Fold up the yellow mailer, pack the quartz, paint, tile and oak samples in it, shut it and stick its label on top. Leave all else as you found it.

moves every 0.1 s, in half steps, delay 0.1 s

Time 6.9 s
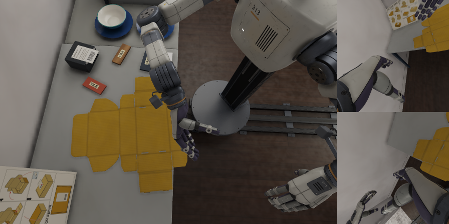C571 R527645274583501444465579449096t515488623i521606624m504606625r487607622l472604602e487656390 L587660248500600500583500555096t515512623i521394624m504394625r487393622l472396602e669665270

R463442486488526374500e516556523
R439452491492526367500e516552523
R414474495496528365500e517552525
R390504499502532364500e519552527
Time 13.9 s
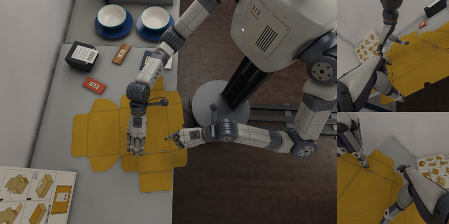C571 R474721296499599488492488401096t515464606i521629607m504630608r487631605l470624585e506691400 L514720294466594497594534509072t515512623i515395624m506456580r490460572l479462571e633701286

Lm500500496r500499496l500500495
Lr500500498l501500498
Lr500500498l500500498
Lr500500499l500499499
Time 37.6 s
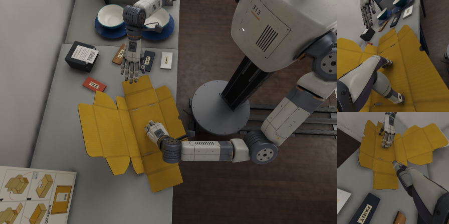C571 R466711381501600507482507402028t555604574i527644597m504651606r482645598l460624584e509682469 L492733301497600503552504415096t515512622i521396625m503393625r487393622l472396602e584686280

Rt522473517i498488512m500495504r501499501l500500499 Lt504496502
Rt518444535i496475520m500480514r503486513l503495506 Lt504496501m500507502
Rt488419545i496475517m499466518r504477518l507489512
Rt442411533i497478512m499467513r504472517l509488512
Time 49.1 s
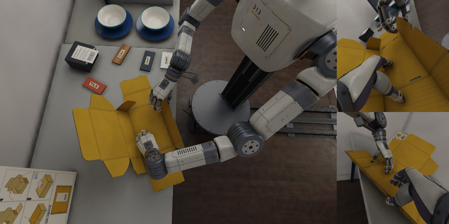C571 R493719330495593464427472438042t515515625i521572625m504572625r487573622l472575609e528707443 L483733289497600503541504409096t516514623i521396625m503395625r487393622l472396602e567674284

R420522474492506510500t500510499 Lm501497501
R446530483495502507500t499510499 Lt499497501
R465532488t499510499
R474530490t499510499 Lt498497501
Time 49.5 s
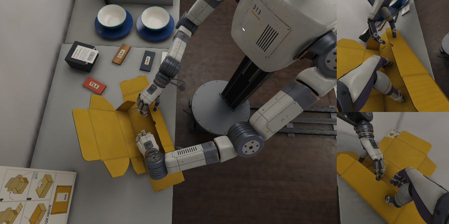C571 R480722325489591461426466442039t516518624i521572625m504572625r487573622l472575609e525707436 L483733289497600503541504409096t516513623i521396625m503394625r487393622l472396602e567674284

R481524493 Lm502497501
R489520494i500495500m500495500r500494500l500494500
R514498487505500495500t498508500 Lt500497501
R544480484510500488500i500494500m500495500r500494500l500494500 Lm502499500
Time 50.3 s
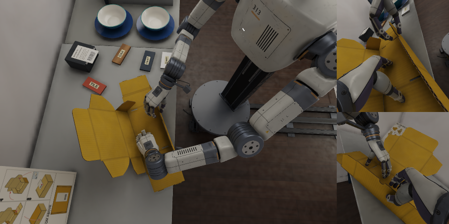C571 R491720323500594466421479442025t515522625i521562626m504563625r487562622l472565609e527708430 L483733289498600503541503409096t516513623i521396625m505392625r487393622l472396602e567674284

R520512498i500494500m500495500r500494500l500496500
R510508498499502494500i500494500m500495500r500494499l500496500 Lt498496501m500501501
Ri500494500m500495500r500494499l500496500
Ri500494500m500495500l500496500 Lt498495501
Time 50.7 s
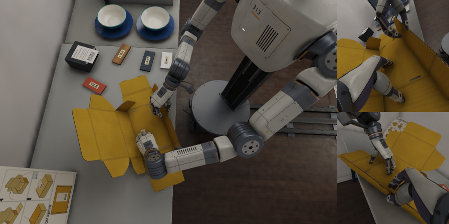C571 R495722323505594466418484445019t515522625i521555626m504557625r487554622l472560609e531710429 L483733289498600502541503409096t515513623i521396625m505392625r487393622l472396602e567674284

Rm500495500l500496500 Lm500502501
Rt500508499i500497499m500499500l501495500 Lt499486503i500505501m500508501r500506500l500504502
Rt501520496i499492497m500497498 Lt499481502i500512500m500513500r500512500l500509505
Rt503531491i499486494m501494497r500496500l500494500 Li500510500m500514501r500512500
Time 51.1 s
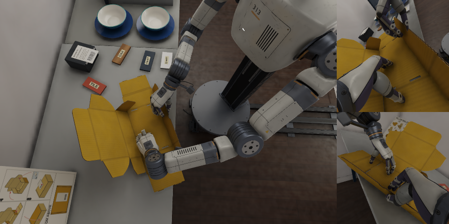C571 R495722323505594466418484445011t515525625i521549625m504553625r487551621l472554609e531710430 L483733289498600502541503409096t515513622i521400626m504393624r487397622l472398604e567674284

Rt504534486i498483492m501492496 Lt500481502i500509499m500514501r500512500l500506503
Ri497483491 Lt500484501i500511500m500514501r500511500l501508503
Rt502532486i494480490m500494498 Lt500486501i500505500r500505500l501508502
Ri496478488 Lt500487500i500505500m500512500r500503500l500503501
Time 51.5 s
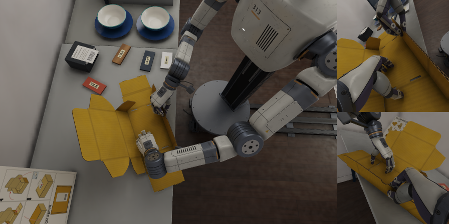C571 R495722323505594466418484445000t516535623i521548625m505546622r487548621l472549609e531710430 L482732289498600501540502408080t515503624i521411625m504405625r487413622l473409609e566674284

Rm500495498 Lt500491501i500504500m500502500l500502500
Lt501476500i500512500m500505500
Lt502462497i500519499m500508500r500501500l500502500
L504526499t502457496i500521499m500509500
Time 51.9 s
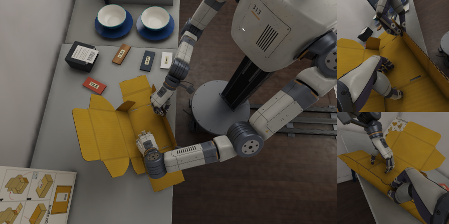C571 R495722323505594465418484445000t516535623i521548625m504545622r487547621l472549609e531710430 L482732289499600501540501408072t515500624i521415625m504411625r487414622l473413609e566674284

L504516501t503458493i500517497m500509499
L501500506t502470494i500504499m500507499
L499470508t502484496i500506499m500509499r500511500l500509501e513498483
L499434506504498501500t500522502i500482502m499494501r501500500l499500500e517490472
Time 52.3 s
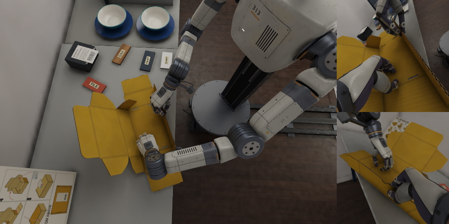C571 R495722323505594465418484445000t516535623i521548625m504545622r487547621l472549609e531710430 L483732289500600501540501408021t516464620i521433623m505423624r487415622l473414609e567674283

R501502506502498500500 L510408498502492500500t499529505r500498500l500498500e530488462
L512434500502492500500t499522503
Lr500498500
R498502500500498500500
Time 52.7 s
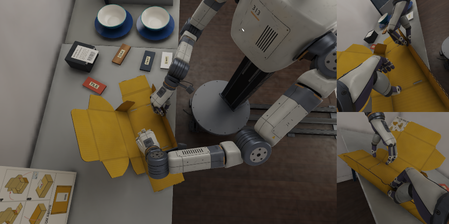C571 R495722324505594466418485444000t516535623i521548625m504545622r487547621l472549609e531710430 L484718289499600502544502410058t515490624i521416625m504416625r487416622l473413609e571672277

hold
Rm501494497
hold
R500500500 L502494500
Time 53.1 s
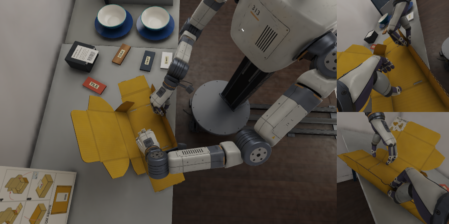C571 R495722324505594466419484444000t516535623i521548625m505545623r487547621l472549609e530709430 L484718289499600503544503410059t515490624i521416625m504416625r488415622l473413609e572672277

R500500502500498500500 L504478499500496500500
R501500508500496500500 L516462497502484498500
R504500522500488500500 L544452496503458493500
R506500533500482500500 L572452493504434489500
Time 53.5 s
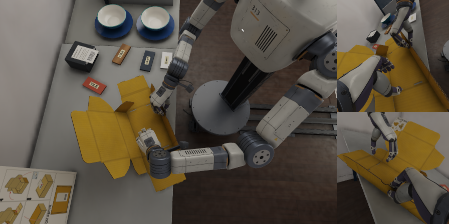C571 R495722325506594466420484443000t516535623i521548625m505545623r487547621l472549609e530709431 L486713289500600503550502414059t515490624i521416625m504416625r488415622l473413609e574672275

R505500540500478500500 L588458494506422489500
R504502536500480500500 L589468496506418491500
R502502524500486500500 L581482498508416497500
R502504514500492500500 L573490497509416503500
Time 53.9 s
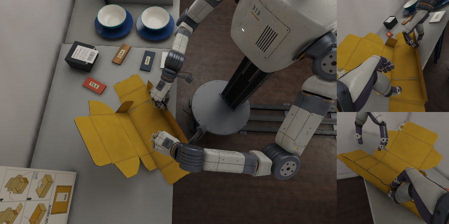C571 R496722332510594467428484432000t516535623i521548625m505545623r487547621l472549609e526706441 L503706287504600507587500450059t515490624i521416625m504416625r488415622l473413609e596679266

R501506504i497478488 L565498498511420514500
R500510502t502530487 L555500500511422526500
R500514500 L549504503511424537500e618552546
R500518500 L543504504511428541500e606564572
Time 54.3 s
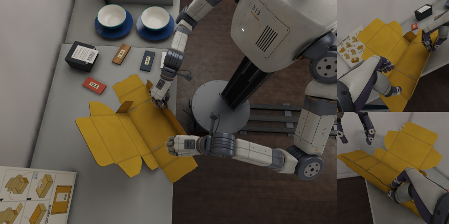C571 R496722333511594467430483431000t516534624i521547625m505545623r487547621l472549609e526705444 L515705287485598512599514504059t515490624i521416625m504416625r488415622l473413609e620684266

R498520500 L535504504509436539500
R498522500 L529504501506444535500
R498524498 L516504499504466520500
L504506497501486508500
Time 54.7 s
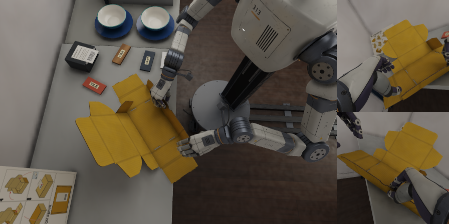C571 R497723333511593466430483431000t516534624i521547624m505545622r487547621l472549609e526705444 L521705288457590506582537543059t515490624i521416625m504416625r488415622l473413609e639697282

R496522499t504533485i497482491m500496498
R496522499
L496502499
hold
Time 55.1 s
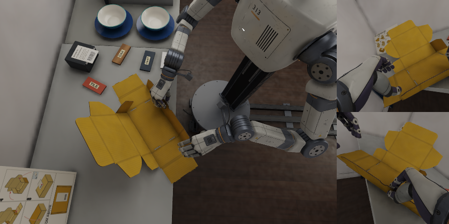C571 R496723333511593466430483431000t516534624i522546624m505545622r487547621l472549609e526705444 L521705288455589504580538546059t515490624i521416625m504416625r488415622l473413609e640699286

L501510504502498498500
L518540519502494498500
L528570530500490500500
L507586515500490500500
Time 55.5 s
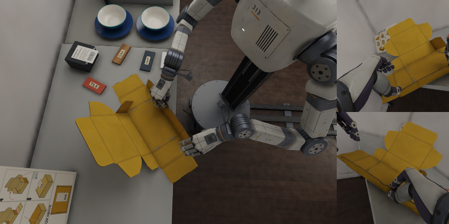C571 R496723333511593466430483431000t516534624i522546624m505545622r487547621l472549609e526705444 L524709290456590504580537548059t515490624i521416625m504416625r488415622l473413609e642700288

L467578486
L419538466497498496500
L391496469495498497500
L379478506493498495500e365520504
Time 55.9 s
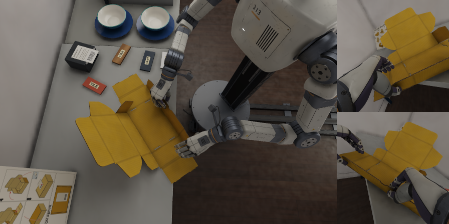C571 R496723333510593466430483431000t516534624i522546624m505545622r487547621l472549609e526705444 L516720288456590501578537550060t515491624i521416625m504416625r488415622l473413609e640705296

L395484549491496494500e376522534
L439498590488494492500e420526565
L483506599489494494500t502498500
L506508568
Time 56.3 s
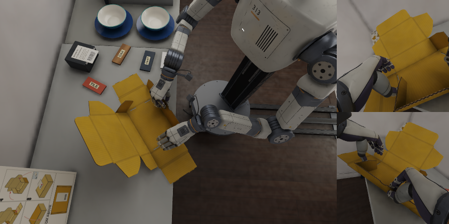C571 R496723333511593466430483431000t516534624i522547624m505545622r487547621l472549609e526706444 L499718298460592494578537550060t513491624i521416625m504416625r488415622l473413609e617709301

L505506528498498498500t503500500
hold
L499504496
L500494478502502502500t501502500
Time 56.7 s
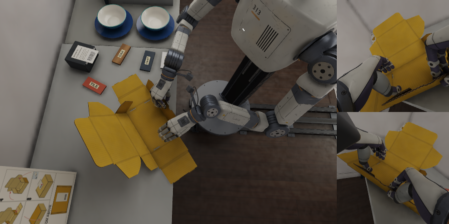C571 R496723333510593466430483431000t516534624i522546624m505545623r487547621l472549609e526705444 L500718304461592492578538550058t515489624i521416625m504416625r488415622l473413609e616711308

L506482454507504505500t501503500
L518460422512506508500t500503500
L531448399518508509500
L528450385523506502500t499501500
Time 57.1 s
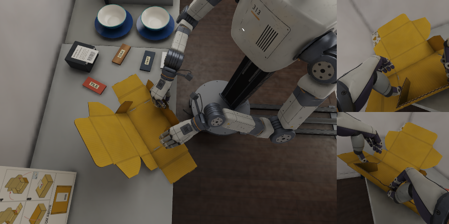C571 R496723333510593466430483431000t516534624i522547624m505545623r487547621l472549609e526705444 L503713294458591498578538550060t516491624i521416625m504416625r488415622l473413609e619709302

L515468381526504487500t499500500
L483492381534502463500
L457510384541500444500t499499500
L444518404542500440500
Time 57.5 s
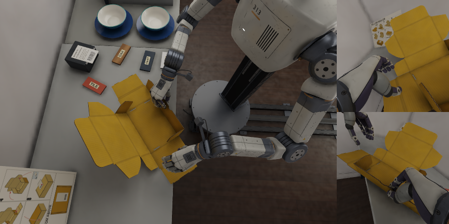C571 R496723333510593466430483431000t516534624i522547624m505546623r487547621l472549609e526705444 L505708272471594517583516554060t516491624i521416625m504416625r488415622l473413609e619699282

L446524424540500442500
L450532448534500449500
L453544466527500461500
L454558480523498467500
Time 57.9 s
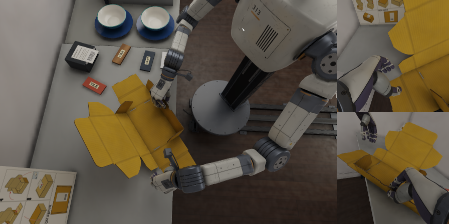C571 R496723333510593466430483431000t516534624i522547624m505546623r487547621l472549609e526705444 L496713259507591541581471551060t515491624i521416625m504416625r488415622l473413609e592684273

L458564493519498472500
L471560530515496483500
L494550566509496494500
L528516578505496503500
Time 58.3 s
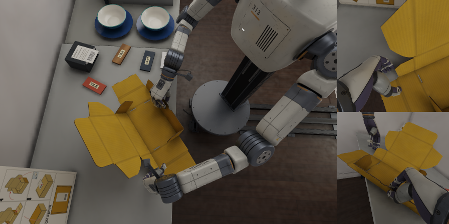C571 R496723333511593466430483431000t516534624i522547624m505545623r487547621l472549609e526705444 L489723262520583553574452547060t515491624i521416625m504416625r488415622l473413609e575675277

L556474573501496508500e589564496
L554462584486500515500
L528478611469506522500i501502500
L479506618459510520500
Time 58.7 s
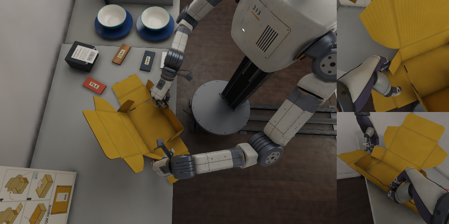C571 R496723333510594466430483431000t516534624i522547624m505545623r487547621l472549609e526705444 L498720279513587549577460550061t515491624i520414625m504416625r488415622l473413609e589687278

L432530596459510511500i501503500
L425536556470508503500
L449526523484506499500i500501501
L480512502
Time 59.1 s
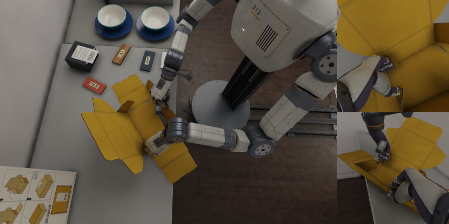C571 R496723333511593466430483431000t516534624i522547624m505546623r487547621l472549609e526706444 L488724294508596525582479553059t515491624i521417625m504416625r488415622l473413609e587692286

hold
L501498492502500498500
L504490487504498497500i501498500
L514462465509498496500
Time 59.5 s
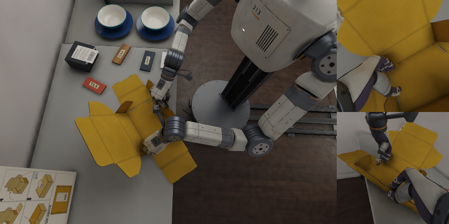C571 R496723333510593466430483431000t516534624i522547624m505546623r487547621l472549609e526706444 L488724294509596525582479553059t515491624i521418626m504416625r488415622l473413609e584692287

L523430437515498495500t500502500i500496499m500498500r500498500l500498500
L522414419516498497500t500514500i500482499m500486500r500486500l500489496
L514422418510502500500t500515500m500485500r500486500l500489496
L537452436502520502500i500490500r500489499l500491497
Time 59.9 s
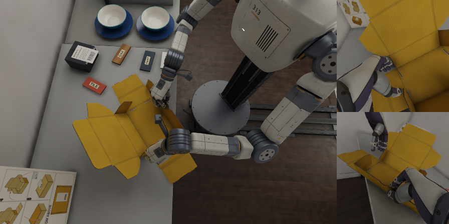C571 R496723333510593466430483431000t516534624i522547624m505546623r487547621l472549609e526706444 L492711283510594533581473552077t514499625i521405626m503407625r488407622l473407607e585687280

L579482455492546501500t501503500i499499500m501497500r500497499
L616506467487562504500t501507499i499495499m501492500r500492500l499494497
L628514469485568509500i500494499r500494500
L629522459488566514500t500505499r500495500
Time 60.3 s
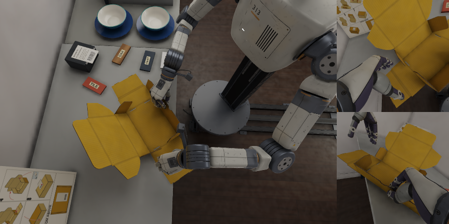C571 R496723333511593466430483431000t516534624i522547625m505546623r487547621l472549609e526706444 L509707274516596523594478526096t515509624i521397625m504397625r488396622l472399604e597685272

L623534447491562520500r500498500
L614546435494558525500
L609552426495556527500
L604558420495554529500
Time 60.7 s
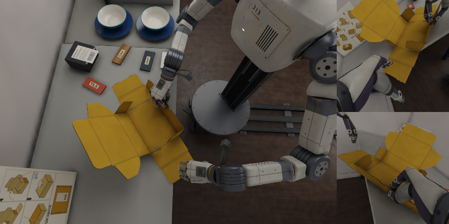C571 R496723333511593466430483431000t516534624i522547625m505546623r487547621l472549609e526706444 L533714263509599511599492486096t515512623i521396625m504394625r488393622l472396602e626684266

L599560419495552529500
L590560425497548527500
L579552433496542525500
L553536454499528516500
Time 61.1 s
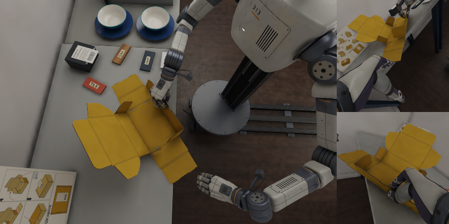C571 R496723333510593466430483431000t516534624i522547625m505546623r487547621l472549609e526706444 L551725248493599508588510454096t515512623i521396625m504394625r488393622l472396602e645680267

L524520477499514508500
hold
hold
hold
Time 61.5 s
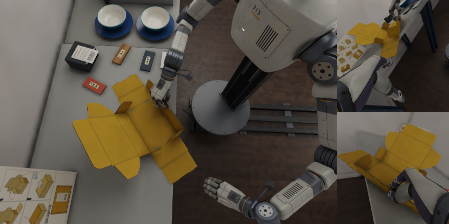C571 R496723333511593466430483431000t516534624i522547625m505546623r487547621l472549609e526706444 L556728243487599508583515446096t515512623i521396625m504394625r488393622l472396602e647680268

L496502499500500498500
hold
Lt509495502i500495498m500499500
Lt540471500i501486494m500489498r499496499l500499499
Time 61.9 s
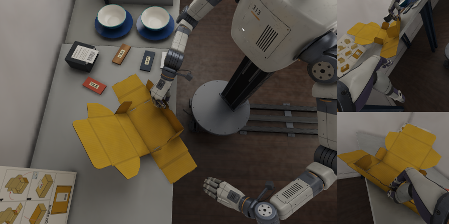C571 R496723333511593466430483431000t516534624i522547625m505546623r487547621l472549609e526706444 L556728243488599508583514446096t516512623i521396625m504394625r488393622l472396602e647680268

Lt558440485i504471483m500473493r498487495l497496497
Lt546417464i505467476m500466486r496471484l493488491
Lt504414453i504477480m500473485r496473482l490483485
Lt482442465m500485489r497482487l491485485
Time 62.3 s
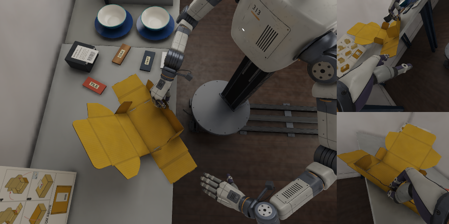C571 R496723333510593466430483431000t516534624i522547625m505546623r487547621l472549609e526706444 L556728243488599508583514446062t580440600i525364606m504362615r485371611l467389598e647680268

Lt478472485m500491492r499490491
L498502498t489492497m500493494r499494494
Lt494497499m500495495
R495520497 L499536496504502497500
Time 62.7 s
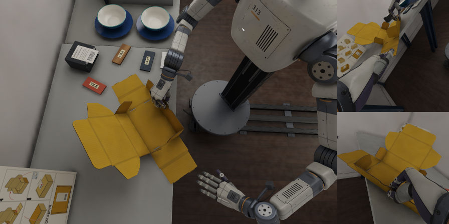C571 R496723333510593466430483431000t516534624i522547625m505546623r487547621l472549609e526706444 L556728243488599508583514446028t558398575i526360602m504348604r482356599l461380589e647680268

R491520496 L499582494507506495500t498499499
R488520492 L494616503511510492500
R484520491 L484620515513514492500
R484522489 L464588539509514492500t501500500
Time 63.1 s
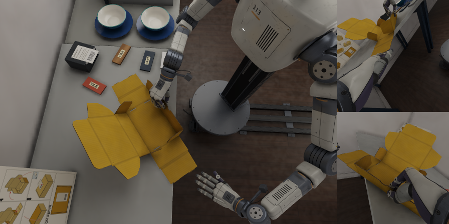C571 R495723332511593466430483431000t516534624i522547624m505545622r487547621l472549609e526705443 L556744244492599513581514443027t555396574i526360602m504347602r482355598l461380589e641685269

R484524491 L440542560503514495500t500500501
R488524492 L433478559498508500500
L440426541494502503500t499500500
R497524496 L439426535491502508500t501500500
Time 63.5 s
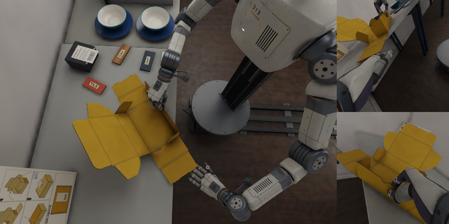C571 R493723331511593466430483431000t518536623i522549625m505546623r487547621l472549609e524705442 L546748255495599516576514437028t556396575i526360602m504347602r482355598l461380589e630690272

L421460549488506510500t500500499
L415478556489510508500
L421462549492512501500
L435434546490512492500m500499499
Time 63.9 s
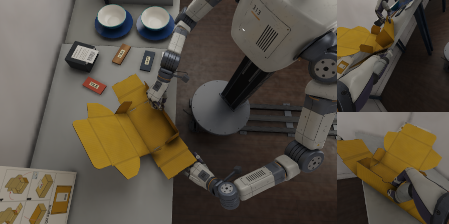C571 R493723331511594466430483431000t518536623i522549625m505546623r487547621l472549609e524705442 L532739263490599509573513433027t555396574i526360602m504348603r482355598l461380589e627691272

L446418550485508482500
L462430539485504484500m500497497
L481464520
L494494503500500498500
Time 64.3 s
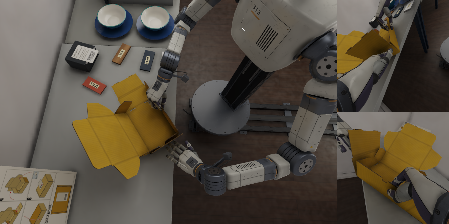C571 R493723331511593466430483431000t518537623i522549625m505546623r487547621l472549609e524705441 L523725272500600500570500429026t555396574i526360602m504349605r482355598l461380589e617688269

Lm501497496
Lm501497496
Lt501500501m500499499l499497497
L498502500t514512508i499503503m500503503r501501501
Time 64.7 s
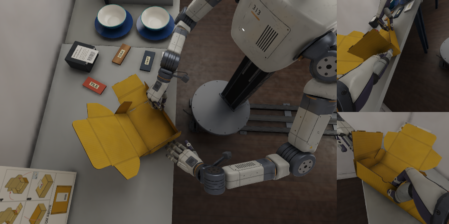C571 R493723331511594466430483431000t518537623i522550625m505546623r487547621l472549609e524705442 L523725272500600500570500429027t556396574i526360602m504348604r482355598l461379588e616687269

Lt523538525i497515513m500513511r502507507l501500500
Lt508568541i496527519m500528518r503520516l504506506
Lt470587543i496527516m500532514r504527519l509513513
Lt441579525i498519509m500526509r503527515l510515513
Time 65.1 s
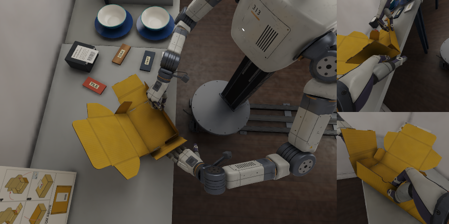C571 R493723331511593466430483431000t518537623i522550625m505546623r487547621l472549609e524705441 L523725272500600500570500429056t574446608i523381618m504370620r485369610l463382590e616687269

Lt450550507m500516504r502518508
Lt473524497i500502501m500512502r501510503l503506504
Lt490508498m501509501l501502502
Lm501506500
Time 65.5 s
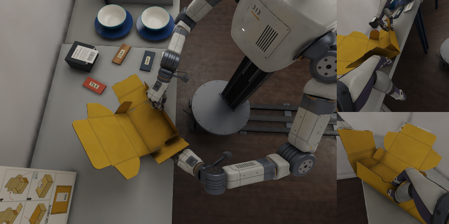C571 R493723331511593466430483431000t518537623i522550625m505546623r487547621l472549609e524705441 L523725272500600500570500429096t518511623i521393624m504395626r487393621l471395602e616687269

hold
Lm500500499l501500500
Lm500498499
Lm500497500
Lm500496500
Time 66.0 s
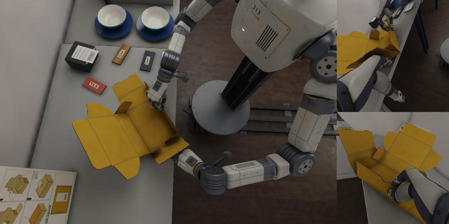C571 R493723331511593466430483431000t518537623i522550625m505546623r487547621l472549609e524705441 L523725272500600500570500429096t515512623i521394624m504398625r487393621l472396602e616687269

hold
L489490504511500506500t500490501i500511501m500512499r500511500l500508504
L468468516532496521500t500489501i500512501m500512500r500513500l500509505
L454450527546494528500t500486501i500513501m500512500r500512500l500508504
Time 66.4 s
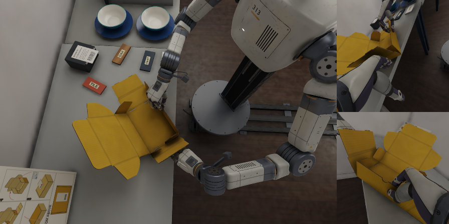C571 R493723331511593466430483431000t518537623i522550625m505546623r487547621l472549609e524705441 L522723273497600505570505429089t515506624i521401626m504403625r487400622l472400605e616688269

L453442531543494527500t500488500i500512500m500512500r500512500l500507503
L459446532532498519500t500488500i500512500m500512500r500513500l501509503
L468454528518500511500t500489500i500510500m500511500r500512500l501511502
L474464527t500491500i500505500m500505500r500505500l500511501
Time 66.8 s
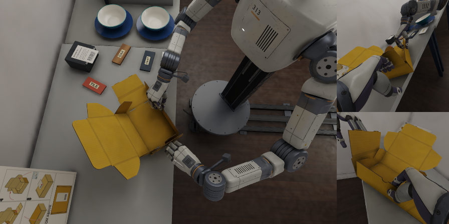C571 R493723331511594466430483431000t518537623i522550625m505546623r487547621l472549609e524705441 L513712280481593530569535436058t515491624i521417626m504419625r487416621l473411609e612691273

L475474529498504500500t500497500i500505500m500502500r500504500l500503500
L470484534494508499500t500498500r500503500l500502499
L466492535489512498500t500499500m500501500l500502499
L467500532487512496500t500490498i500505499m500503499
